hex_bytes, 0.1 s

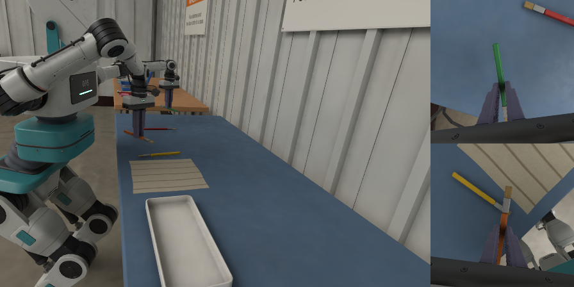R -286 373 1066, 0 100 0, -58 0 -81, 13. L -261 373 1667, 0 100 0, -66 0 -75, 13. Base. Camera 465, 4 33 94, 99 -11 0

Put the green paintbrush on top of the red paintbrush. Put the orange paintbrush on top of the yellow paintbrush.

800800800800800800FF580B7F87F5800800800FF080080082A
